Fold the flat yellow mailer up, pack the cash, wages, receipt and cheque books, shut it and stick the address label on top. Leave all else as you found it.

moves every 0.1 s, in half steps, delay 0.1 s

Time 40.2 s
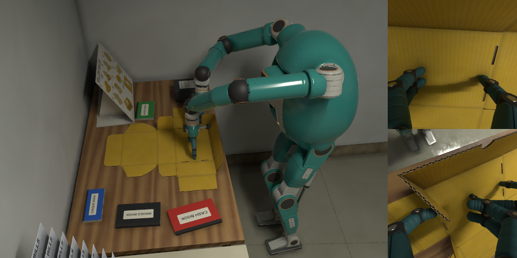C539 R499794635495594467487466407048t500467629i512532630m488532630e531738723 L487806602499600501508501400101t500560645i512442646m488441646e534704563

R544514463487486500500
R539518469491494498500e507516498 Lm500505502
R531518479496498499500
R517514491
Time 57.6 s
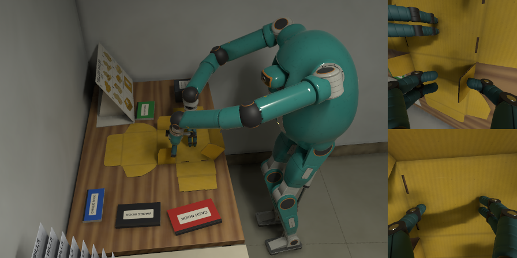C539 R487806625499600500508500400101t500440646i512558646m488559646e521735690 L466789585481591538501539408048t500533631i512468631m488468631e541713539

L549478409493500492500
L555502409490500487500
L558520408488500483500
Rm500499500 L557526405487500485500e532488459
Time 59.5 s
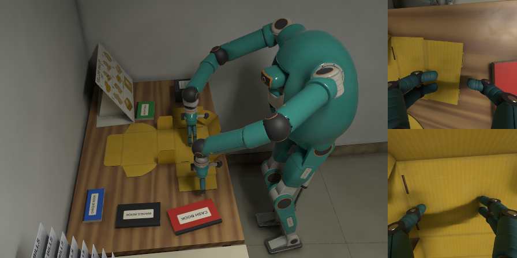C539 R487806626500600500508500400101t500441645i512559647m488558646e521735690 L497801542498598521508521403048t500533630i512468631m488468631e559706511

R502534507498494499500 L513504503500496500500 B503511489
R504534508498494499500 L514502505500496500500 B503513487
R502534507498492499500 L514504505501494498500 B503514486
R502534507 L515502504500494497500 B503514486
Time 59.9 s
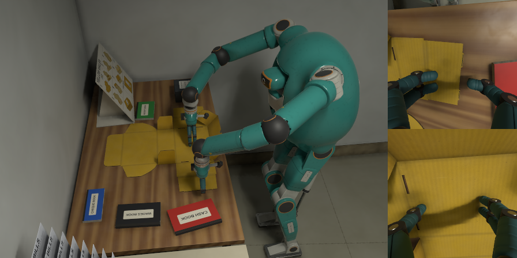C539 R487806626500600500508500400101t500441646i512559646m488558646e523735689 L497801542498598521508521402048t500533630i512468631m488468631e556705506

R504534508498494499500m500498501 L515504504498494499500 B503513487
R502534507498494499500 L512504507500496500500 B503511489
R502534507 L511502506501496498500 B502509491
R501534506497496500500 L506502502 B501507493
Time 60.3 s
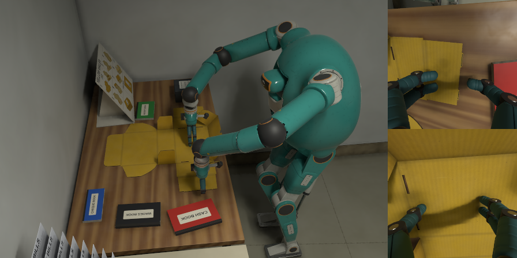C539 R487806626500600500508500400101t500441646i512559647m488558646e525735688 L497802542498598521508521402048t500533630i512468631m488468631e553704502

R502534504t500510502 L502502501 B501504495
R502534504498498499500 L499502502500500500500
hold
Rm500497500
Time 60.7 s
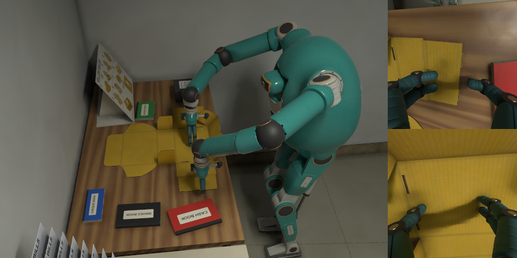C539 R487806626500600500508500400101t500441646i512559647m488558647e526735688 L497801541498598521508521403048t500533630i512468631m488468631e552703500

Ri500496501
Rt500509501
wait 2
Rm500497501 L496508502
L495522506
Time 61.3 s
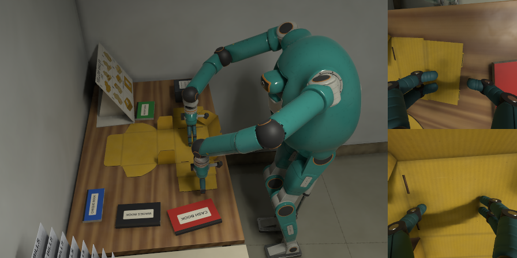C539 R487806626500600501508501400100t500441646i512559646m488558646e526735687 L497801542498598521508521403048t500533630i512468631m488468631e552703500

Ri500495502 L495534509
L495534506
Rt500508502 L496526502
L497516500
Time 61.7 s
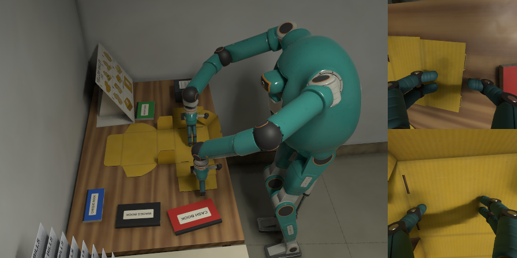C539 R487806626500600500508500400100t500441646i512559647m488558647e526735688 L496807543498598521508521403048t500533630i512468631m488468631e550708502

Rt500508501 L497510500
Ri500495501
L498506503
L497506508
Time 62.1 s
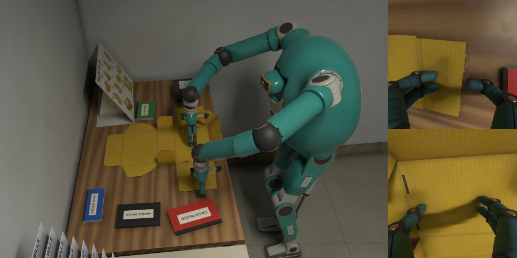C539 R487806626500600500508500400100t500441645i512559647m488558647e526735688 L496809543498598521508521402048t500533629i512468631m488468631e550709502

L496506512
L497506513
Ri500495501 L496506512
Rt500508502 L497506508
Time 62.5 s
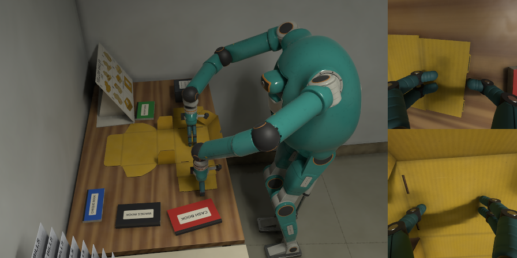C539 R487806626500600500508500400100t500441645i512558647m488558647e526735688 L496809545498598520508520402048t500533629i512468631m488468631e549709503

Ri500494501
Lt500500501
Rm500498501
hold
Rm500499501 L498506503
Lt500500502
Rm500499500
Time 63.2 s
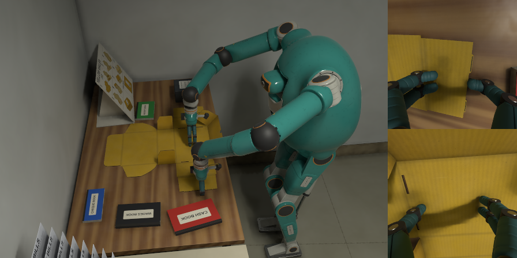C539 R487806626499600500508500400100t500440646i512558647m488557647e526735688 L496809546498598520508520402048t500534629i512468631m488468631e549709504

L499504504
L498500506
L498494509506500499500t500499501
L498482506517500501500t500498500
Rm500500501 L498472503528500499500
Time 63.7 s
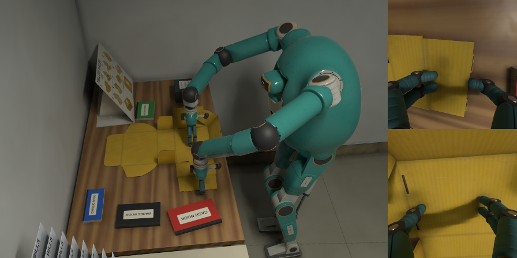C539 R487806625500600500508500400100t500440646i512558646m488557646e526735687 L496807546498597523508523403051t500536631i512468631m488468631e550708502

L498468503534500501500t500496499
L498468503539500502500t500495499
L496470505540500503500t500494499
L496474505540500503500
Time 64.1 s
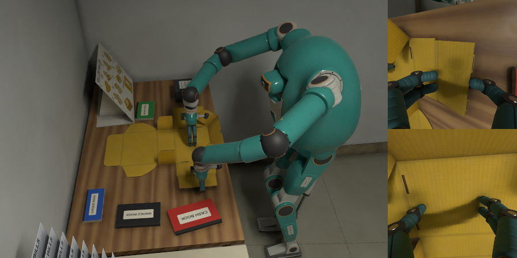C539 R487806626500600500508500400100t500440646i512558647m488557647e526735688 L496801546497590543507543410051t500537631i512468631m488468631e556711496

L496476505542500502500t500494500
L496478505542500502500t500494500
L495482506540500503500t500494500
Rm500501500 L494484505540500503500
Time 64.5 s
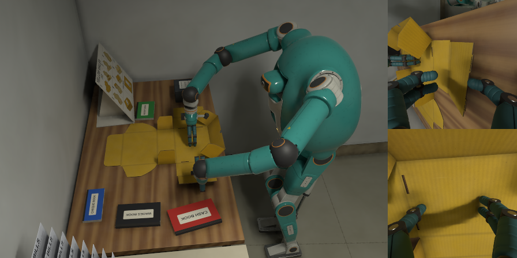C539 R487806626499600500508500400100t500440646i512558647m488557647e526735688 L496795546495575566507566425048t500534631i512468631m488468631e563718492

L494486505540500503500t500497501e517560508
L496488502540500503500t500499501e517572513
L496492495540500503500t500503499e514572518
L498496493539500502500e506570528
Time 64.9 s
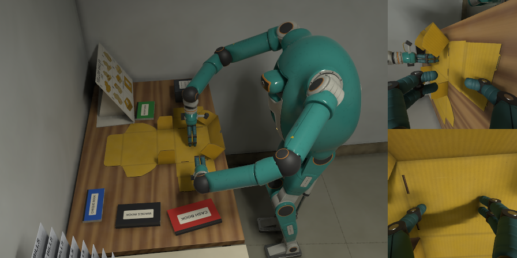C539 R487806626500600500508500400100t500441646i512559646m488558647e526735687 L496791547493553584504585447044t500530631i512468631m488468631e567729493

L496498495539500502500
L495494496536500502500e495554536
L498496503529500502500
Rt500507501 L496494512522500501500e498536526
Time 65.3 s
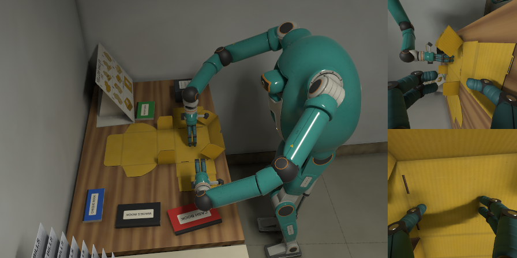C539 R487806626500600500508500400100t500441646i512558646m488558646e526735687 L496789546492527596502596473047t500532630i512468631m488468631e567743500

Ri500493501 L493486522e505526516
L495488529504500498500t500504504i500497504m500497504e511518506
L495486526504500498500e509512502
L496490525506500499500t500504505i500495507m500495507e506514505
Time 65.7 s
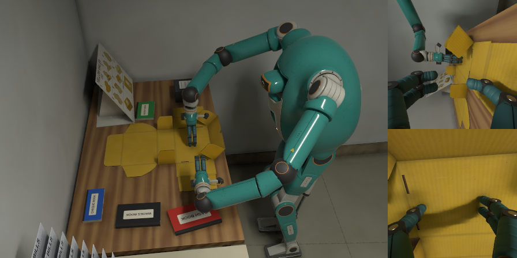C539 R487806626500600500508500400101t500441645i512558646m488558646e526735687 L496785551492516598502599484051t500534632i512466633m488466633e569749504

L495492526t500503504e507516508
L493494532500500500500t500503504i500497505m500497505e507516508
Rm500501501 L492494540496500499500t500503504
L493492548487500497500t500502502
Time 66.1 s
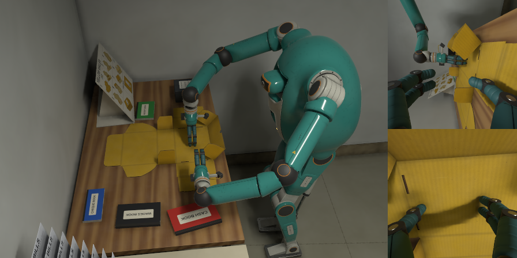C539 R487806626500600500508500400101t500440645i512558646m488558646e526735688 L495783557492515599501599485060t500539638i512461639m488462639e570752505

Ri500493502 L492484560470500497500
Rt500507502 L493480568455500496500
L494480574447500497500
Rm500502500 L493486575444500495500
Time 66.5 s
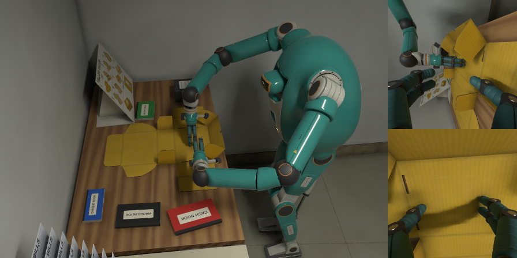C539 R487806626500600500508500400100t500441645i512558647m488558647e526735688 L494780571493539592504592461062t500540639i512461640m488461640e568744500

L492490580441500495500e432418506
L492494567448500495500
Ri500494501 L493498532471498498500
hold
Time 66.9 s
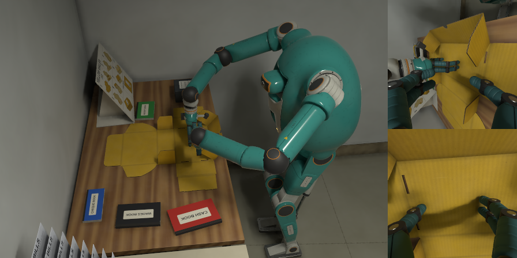C539 R487806626500600500508500400100t500441646i512558647m488558647e526735687 L493778585494571570505570429062t500540639i512461640m488461640e556730502

L497504498
hold
Rt500507501
hold
L496500502
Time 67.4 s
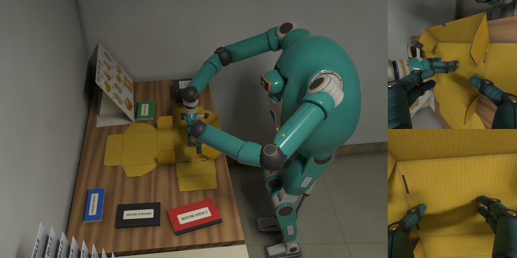C539 R487806626500600500508500400100t500441646i512558647m488558647e526735687 L493778585494572569506570428062t500540639i512461640m488461640e556730502

hold
Ri500494501
Rm500502499
Rt500506501
L497502498t500499499i500502497m500502497
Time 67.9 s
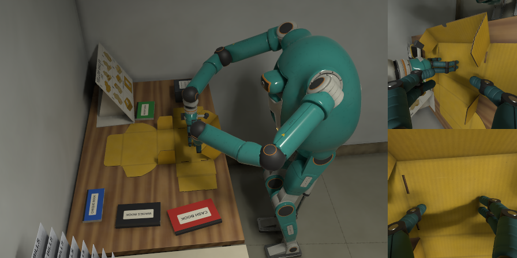C539 R487806626500600500508500400101t500441645i512558646m488559646e526735687 L493778586494572569506570428062t500540639i512461640m488461640e556730502

Rm500501500 L497498488498500499500t500494493i500505493m500505493
Rm500499500 L499490472t500494492
L501478446496502499500t500496494i500504493m500504493
L502468418493502500500i500502496m500502496
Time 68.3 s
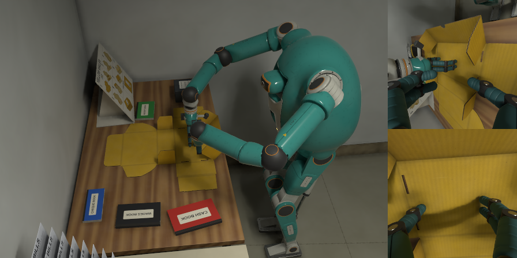C539 R487806626500600500508500400101t500440645i512558646m488559646e526735687 L493775579494573568506568427050t500534632i512467633m488467633e558728499

Rt500507502 L503464401491500498500
Rm500499501 L504468392487500497500t500499499e532452462
L505496395470502497500t500499503i500502499m500502499
L502530406451502495500t500502502i500499500m500499500
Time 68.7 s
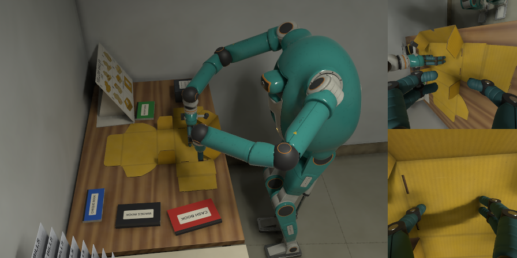C539 R487806625500600500508500400101t500440645i512558646m488558646e526735687 L495769556495581558506558419048t500534631i512468630m488468630e565718491

L501560423444500495500t500500498i500499500m500499500
L499572442447500497500t500499497m500499501
L498576463461500498500
L495576484477500497500
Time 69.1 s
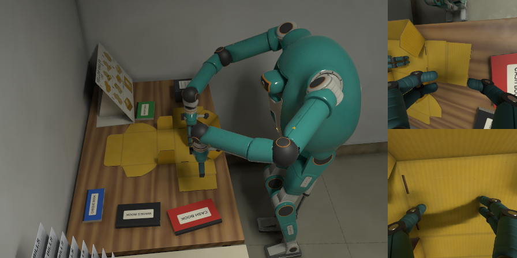C539 R487806626500600500508500400101t500440646i512558646m488559646e526735687 L496781543498596528507528404049t500534630i512468630m488468631e563715492

L496576495488500499500
Ri500495502 L496574505
Rm500499500 L498564506
L496550505e495518509
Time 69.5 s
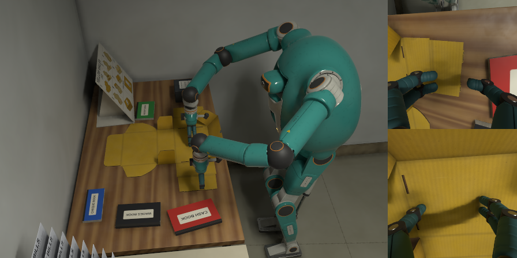C539 R487806626500600500508500400101t500440646i512558647m488559647e526735687 L496798542499598521507521402048t500533630i512468630m488468631e560724496

Rt500508502 L496528502
L496510502
L497504500
hold
Rt500507501
hold
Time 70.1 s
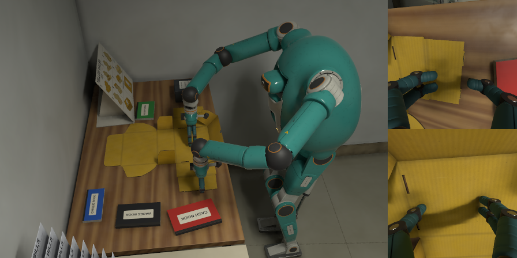C539 R487806626500600500508500400100t500441646i512558647m488558646e526735687 L496802542498598520507520402048t500533630i512468630m488468631e560724497

L499508502
L501524506
L502536507501498498500
L501534506
L499526502
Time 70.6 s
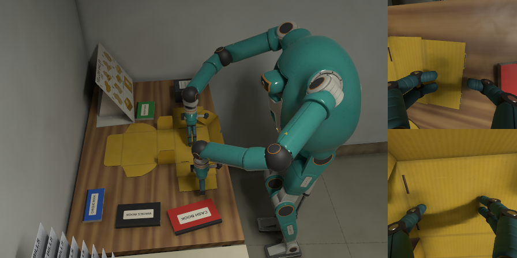C539 R487806626500600500508500400100t500441646i512558647m488558646e526735687 L497806543499598521508521402048t500533630i512468630m488468631e560727498

L497516500
hold
L496506502
L496506505
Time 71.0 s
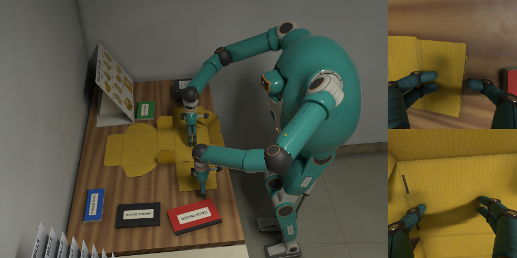C539 R487806626500600500508500400100t500441646i512558647m488558646e526735687 L497809543499598521508521403048t500533629i512468630m488468631e560728498

L497506508
Ri500495501 L497506510
Rt500506501 L497506513
L497506513
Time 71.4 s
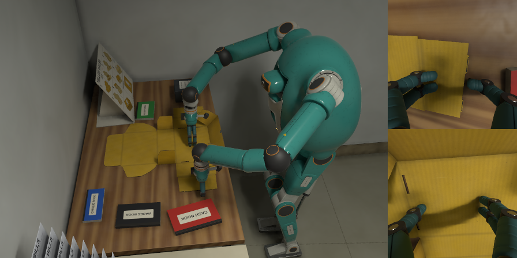C539 R487806626500600500508500400100t500441646i512558647m488558646e526735687 L497809545499598520508520402048t500533629i512468630m488468631e559729499

L497504510t500501501
hold
hold
L498506503
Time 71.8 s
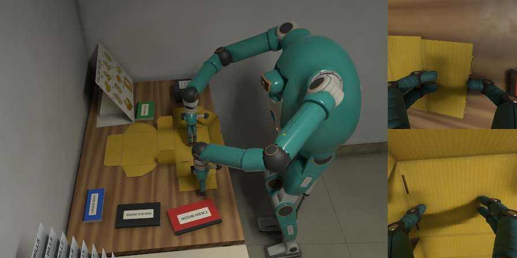C539 R487806626500600500508500400100t500440645i512558646m488558647e526735687 L497809546499598520508520402049t500534629i512468630m488468631e559729499

hold
Rm500501501 Lt500499501
Rt500507502
hold
L496504505
Rm500501500 L497500508
L498494509507500500500t500498501
L498482506517500501500
L498470503529500502500t500496500
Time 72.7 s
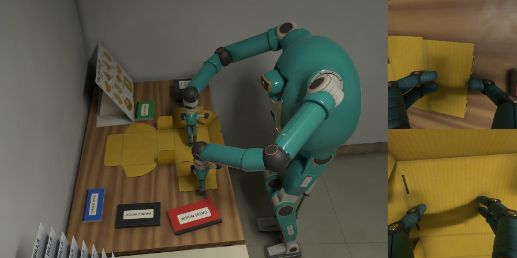C539 R487806626500600500508500400100t500441646i512558647m488558647e526735688 L497808546498597523508523403051t500536631i512468630m488468631e560729498

L496466502536500502500
L498468503539500502500t500495500
L496472505539500502500t500494500
L496474505540500503500
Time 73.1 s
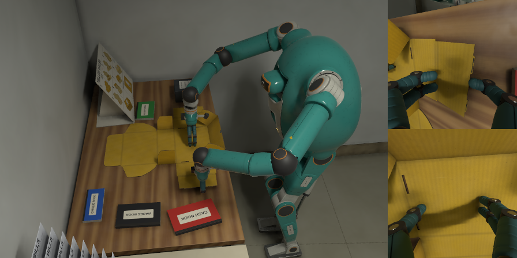C539 R487806626500600500508500400100t500440646i512558647m488558647e526735687 L497801546496590543508543410052t500536632i512468630m488468631e565729494

L496476505540502503500t500493500
L496478505540502503500
Ri500496502 L495482506540500503500
L495484506542500502500
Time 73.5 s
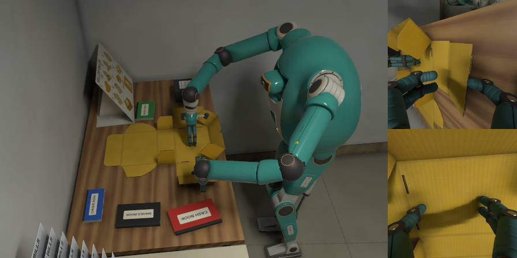C539 R487806626500600500508500400100t500440646i512558647m488558647e526735687 L497795546494572569506569428048t500533632i512468630m488468631e571735493

L496486505542500502500
Rt500506501m500501500 L495488504540502503500
Ri500496501m500499500 L496492502540502503500t500500501
L496494502540500503500e493532525
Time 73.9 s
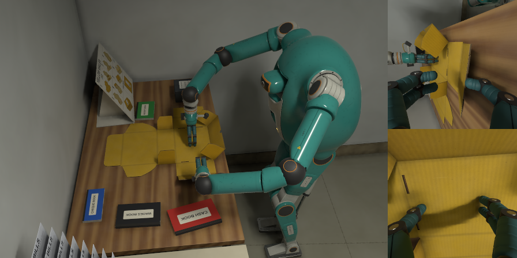C539 R487806626500600500508500400101t500441646i512558647m488559647e526735688 L497791546493550586504587450045t500530631i512468630m488468631e572742497

L497496500540500503500t500502501
L496496505538500504500
L495496509532500502500t500503501
L494492518524502501500
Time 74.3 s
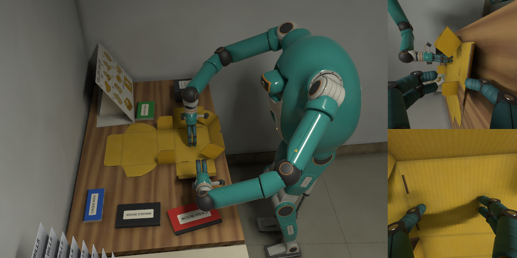C539 R487806626500600500508500400101t500440645i512558647m488558647e526735687 L497789545491525596502597475045t500530630i512468630m488468631e570748502

L494486531514502501500t500504501
L495484536507500500500t500506506i500497505m500497504
Ri500497501 L496486532506500499500t500507506
L495490529507500500500t500508507i500496506m500496506
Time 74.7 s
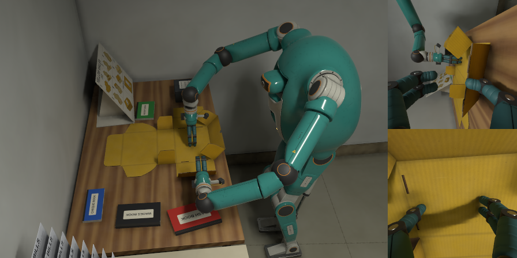C539 R487806626500600500508500400101t500440645i512558647m488558647e526735687 L496786551492517598501599483050t500533633i512466633m488466633e570750504

L494490528t500508506i500497504m500497504
L494492534t500509506i500497504m500497504
L494492541497500498500t500506504i500498503m500498503
Rt500507501 L492492550487500497500t500502501
